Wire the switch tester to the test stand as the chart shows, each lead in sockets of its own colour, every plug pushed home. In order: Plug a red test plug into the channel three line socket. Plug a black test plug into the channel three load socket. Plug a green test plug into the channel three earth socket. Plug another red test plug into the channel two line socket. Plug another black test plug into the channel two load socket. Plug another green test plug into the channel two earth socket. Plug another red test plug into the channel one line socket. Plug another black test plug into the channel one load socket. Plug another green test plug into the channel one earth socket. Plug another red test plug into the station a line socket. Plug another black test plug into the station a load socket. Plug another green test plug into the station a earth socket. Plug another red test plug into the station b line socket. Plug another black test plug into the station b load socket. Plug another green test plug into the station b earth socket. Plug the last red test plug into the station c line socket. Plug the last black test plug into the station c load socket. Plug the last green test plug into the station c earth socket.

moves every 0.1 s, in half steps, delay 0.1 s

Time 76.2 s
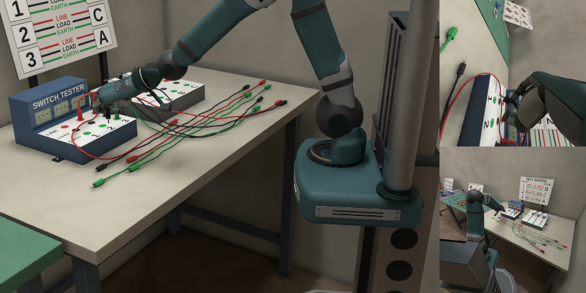C526 R424635593456572554412479457001t518533607i519554608m507545563e540547566

R467502547534492508500
R467504547534492508500t499512492i503484490
R467504547534492508500t500513491i504483489
R467508547536494507500t500511492i503485490
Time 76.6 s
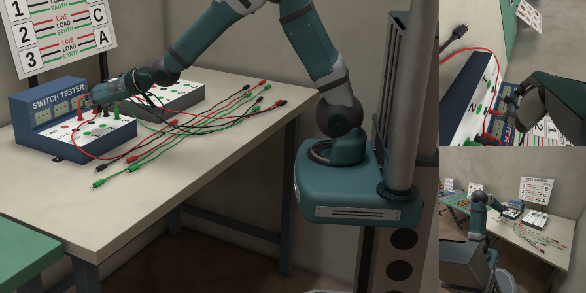C526 R416636604450553568416488447001t518533607i519554608m507545563e532551570

R467512547536494507500t500509493i503486491
R470520545532496506500t500507494i503487492
R475528538527498505500t499506495i502488493
R482524524519498502500t500508494i503487492
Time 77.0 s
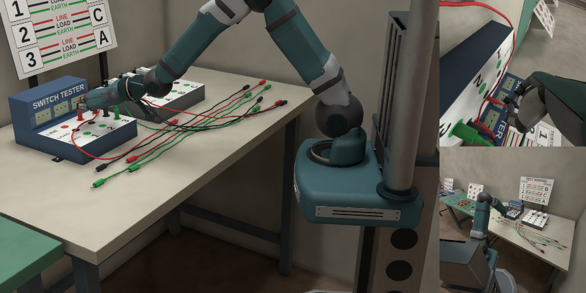C526 R409639614445534577418498443001t518533607i519554608m507545563e522557574

R494512509t499504496i502490494
R500500502502500502500
hold
hold
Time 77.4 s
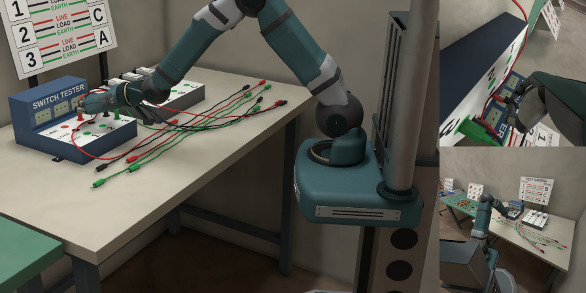C526 R408640615445530578418500442002t517533607i519554608m507545563e521559575

hold
hold
R496510501
R494518501
R494516501
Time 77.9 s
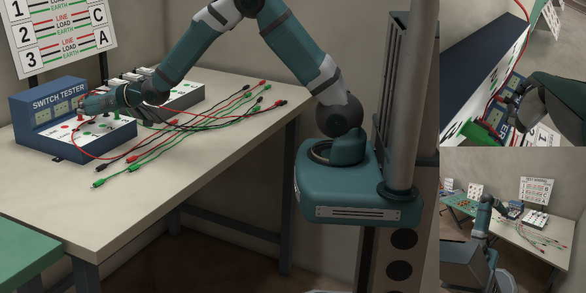C526 R408642616445530578418500442002t517533607i519554608m507545563e519560575

R498510500
R494506501
R488502502
R483500505
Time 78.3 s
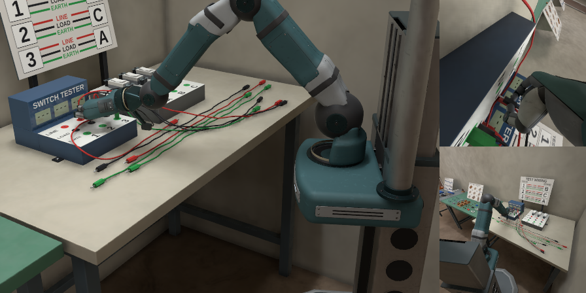C526 R406644616445530578418500442002t517533607i519554608m507545563e517561576

R483498505
R494496503
R507494496
R517490493
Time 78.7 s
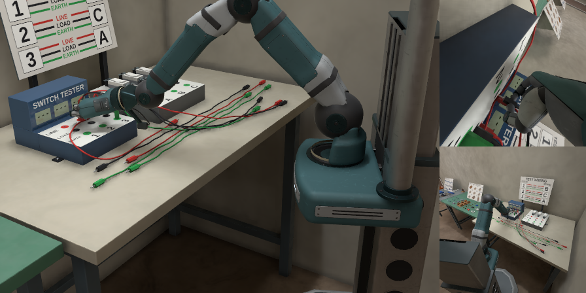C526 R405643617445530578418500442002t517533607i519554608m507545563e517562576

R519488492
R511490496
R504496499
hold
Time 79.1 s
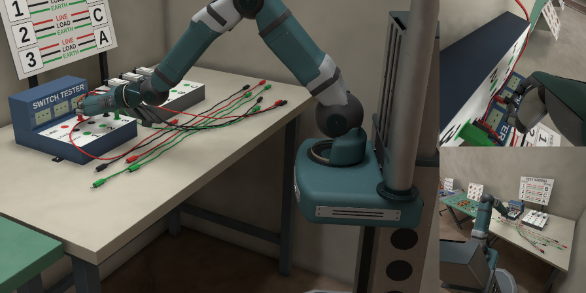C526 R407641615445530578419499442002t517533607i519554608m507545563e520560575

hold
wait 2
R498506500
R498510500
R498512500
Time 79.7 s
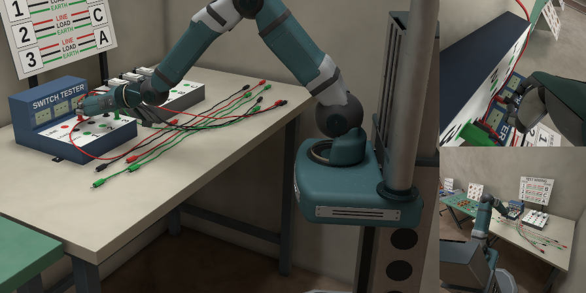C526 R407642616445530578418500442002t517533607i519554608m507545563e519560575

R500510500
R500510500
R502508500
R504506497
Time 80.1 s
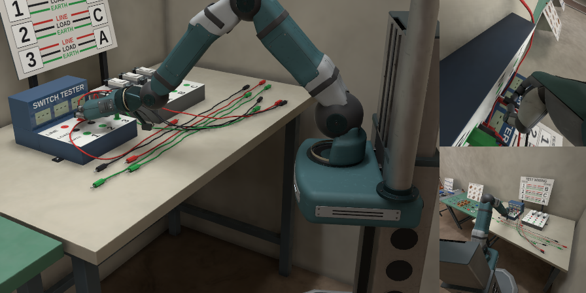C526 R407644616445530578418499442002t517533607i519554608m507545563e518561576

R505508495t500506495i502488494
R506510497t500508494i503486492
R506512497500500498500t501510493i503485491
Rt502511492i503483489
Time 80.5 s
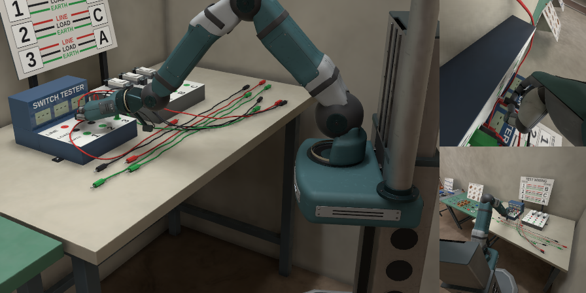C526 R408645615444530577419499442001t516534607i519554608m507545563e518561575

R502512500t502512491i504482488
Rt502513491i504481487
hold
Ri504482488
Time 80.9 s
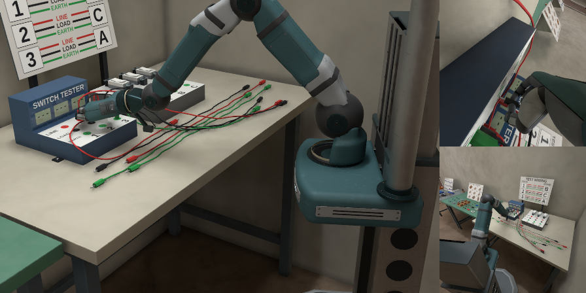C526 R408645615444530577419499442001t515534606i519555608m507545563e518561575

R500508502
R498506502
R497506505
R497502505
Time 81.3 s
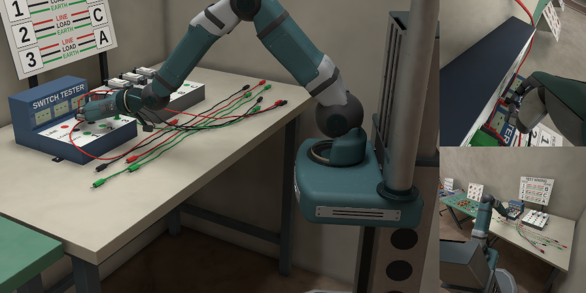C526 R408645615445530577419499442000t515534606i519555608m507545563e518561576

R498492502
R498482502
R500484500t503511493i504483489
R500494500t502507495i503487492m500500499
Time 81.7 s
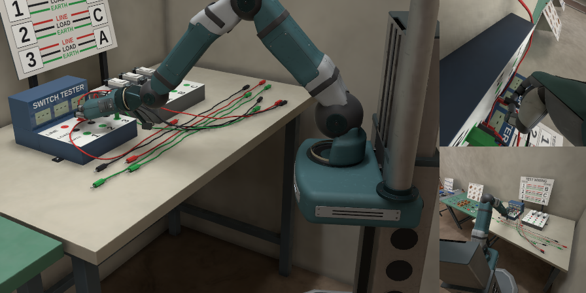C526 R407642616445531578418500442001t516534606i519554608m507545563e519560575

Rt501503497i502490495
Ri502489494
hold
R500502498m500500501
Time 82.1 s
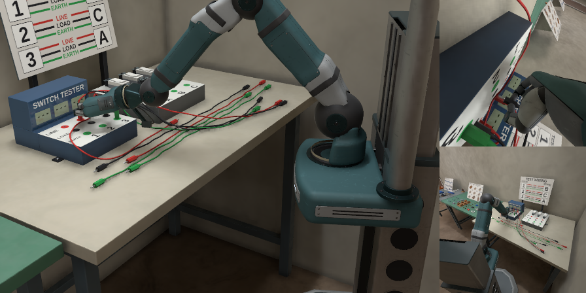C526 R407642616445531578418500442001t517534607i521555609m507545562e519560575

R498506498
R498510498
R500510500
R502510500
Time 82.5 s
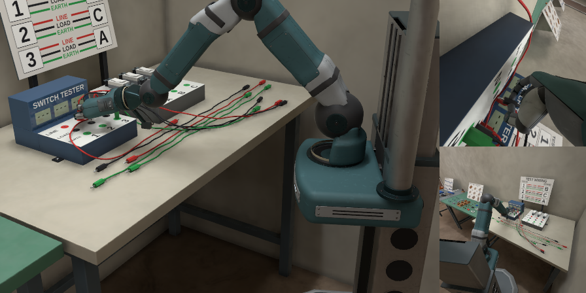C526 R407644615445531577419500442001t516534606i522554609m507545563e518561575

R502508500
R504506499
R506508499t503505496i500488492
R506510499t503507495i500486491
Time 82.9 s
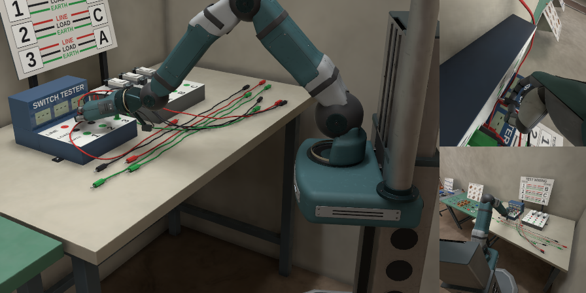C526 R407645615445530577419499442001t516534606i522554609m507545563e518561575

R506512499t503509494i501484490
Rt504510493i504483489
Rt504512492i504482487
R502510500t505513492i504481487
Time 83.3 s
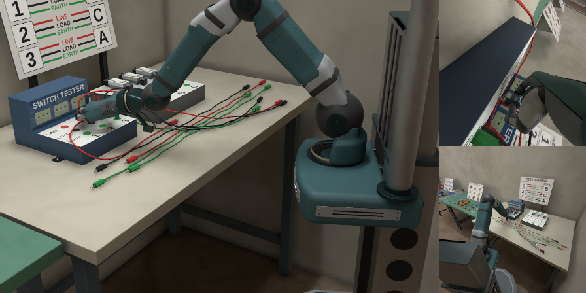C526 R408645615444530577419499442001t515534606i519554608m507545563e518561575

hold
Ri504482488
R498508500
R496506501
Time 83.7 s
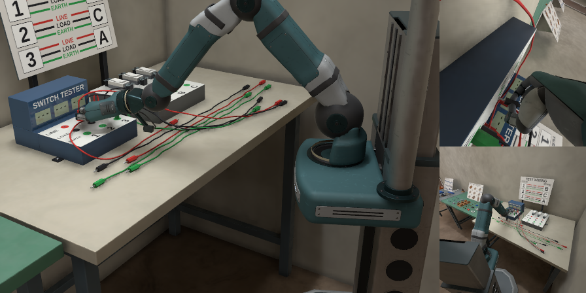C526 R408645615444530577419499442000t515534606i519554608m507545563e518561575

R496506503
R496502503
R496492501
R498482500
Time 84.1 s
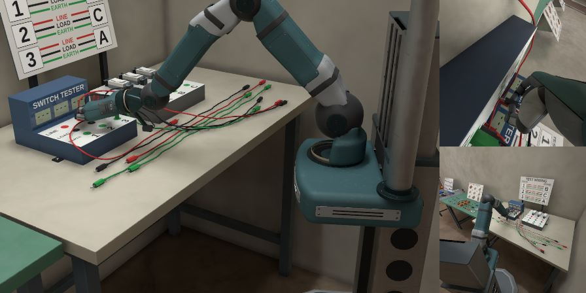C526 R407645615445531577419500442001t516534606i519554608m507545563e518561575

R500484500t504511493i504484489
Rt502507495i503487492m500500499
Rt501503497i502490494
hold
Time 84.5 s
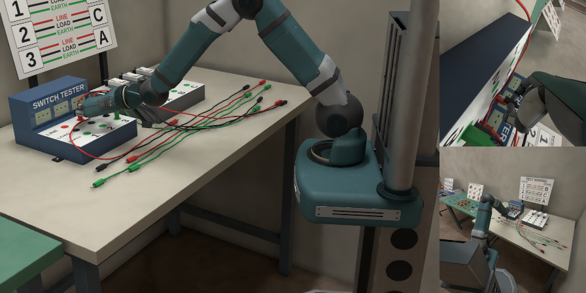C526 R407642615445531577419500442001t519533606i519554608m507545562e519560575

hold
R496500503i501489494m500500501
R495502507
R497506505
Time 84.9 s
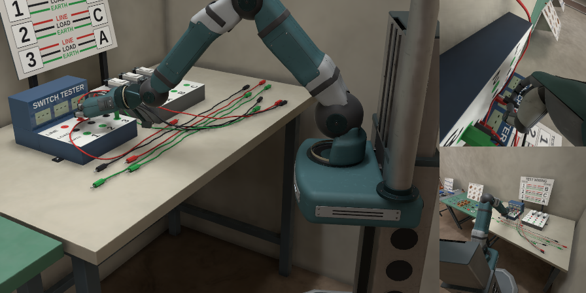C526 R407642616445531578418500442002t519533607i519554609m507545562e519561575

R500510502
R502510500
R502508500
R502506498
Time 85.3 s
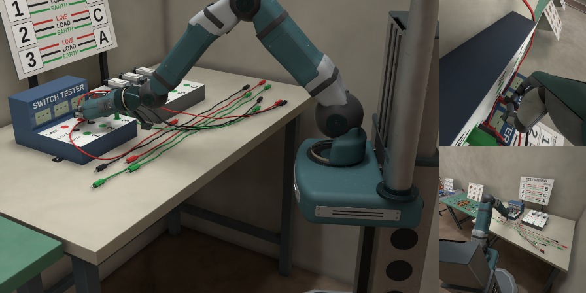C526 R407644616445530578418500442002t519533607i519554609m507545563e518561576

R503508495t499506496i503488492
R505510495t500507495i503486491
R506512497t500509494i503484490
R504512497t501511493i504483488
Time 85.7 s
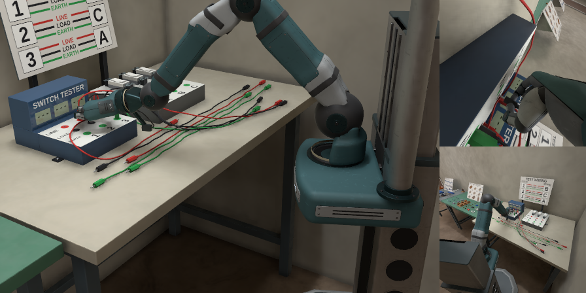C526 R407645615444530578419499442002t518533607i519554609m507545563e518561576

Rt501512492i504481487
Rt501513492i504481486
hold
hold
R500508502
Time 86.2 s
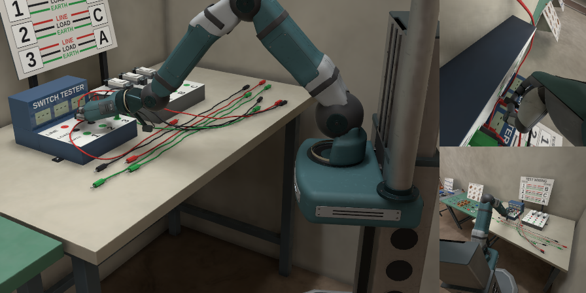C526 R408645615444530577419499442001t518534606i519554609m507545563e518561575

R499506504
R497506507
R497502507
R497492505
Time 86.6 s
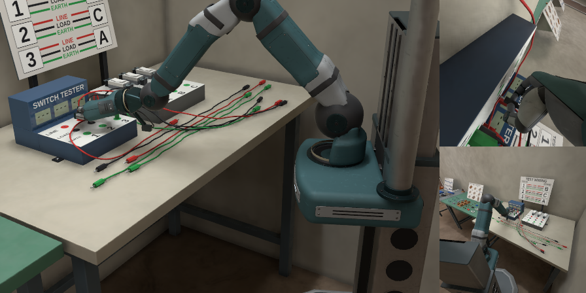C526 R407645616445530578418499442001t518534606i519554609m507545563e518561576

R498484502
R500484500t501511493i504483489
Rt500507495i503487491m500500499
Rt499503497i502490494
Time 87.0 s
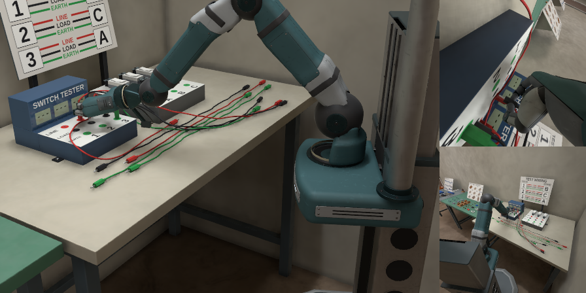C526 R407642616445531578418500442001t518533607i519554608m507545563e519560575

R500500500i502489493
hold
R506502497m500500501
R509506496
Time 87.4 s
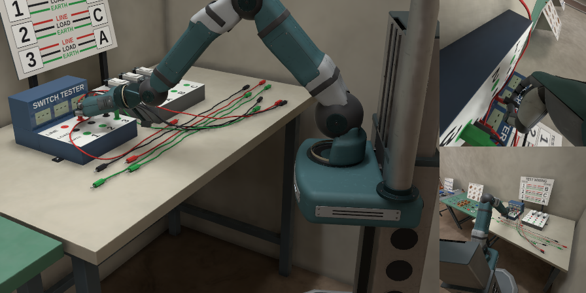C526 R407642616445531578418500442002t517533607i521554608m507545562e519560575

R507508496
R502510500
R500510500
R500508500
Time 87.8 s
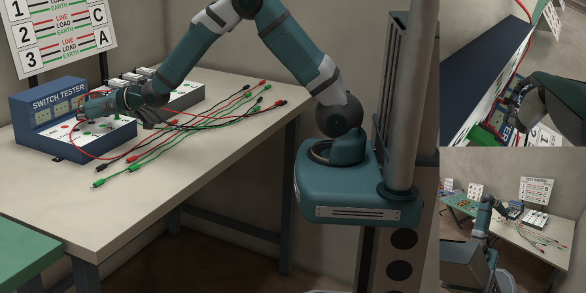C526 R408644615445531578418500442001t517533607i521554608m507545563e518561575

R502508498
R502508498
R500510498t502505496i500488492
R500510500t503507495i501486491
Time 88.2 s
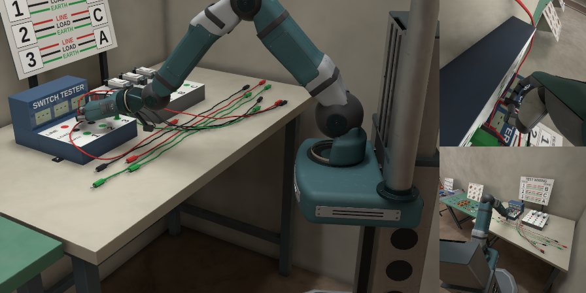C526 R408645615445530577419499442001t516533606i521554608m507545563e518561575

R502510500t503509495i501485490
Rt504510494i503483489
Rt505512493i504482488
Rt505513492i504482487
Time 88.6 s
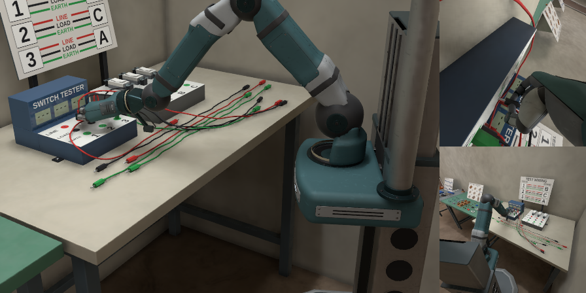C526 R408645615445530577419499442001t515534606i519554608m507545563e518561575

hold
R498506500i504482488
R498504502
hold
